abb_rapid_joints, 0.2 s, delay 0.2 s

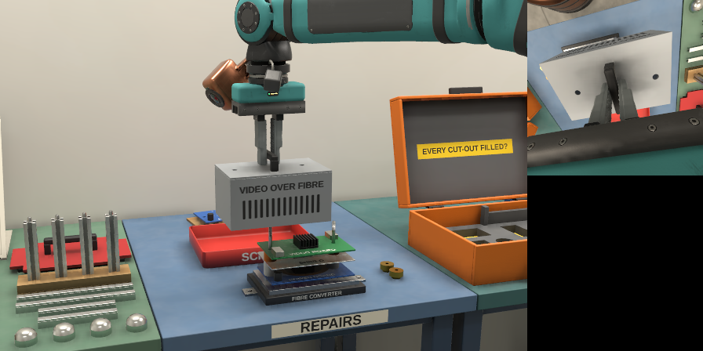R joints -18 -4 96 0 88 28, 587 175 237, 0 0 -100, 17 99 0, 11. Camera -357 670 454, 87 -45 -23, -46 -89 0
MoveAbsJ [-18.5,-4.0,95.9,-0.2,88.2,28.2], vmax, fine, tool0;
g_MoveTo 11.5;

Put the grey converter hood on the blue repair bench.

MoveAbsJ [-27.7,1.4,91.1,0.1,87.6,37.4], vmax, fine, tool0;
g_MoveTo 1.0;
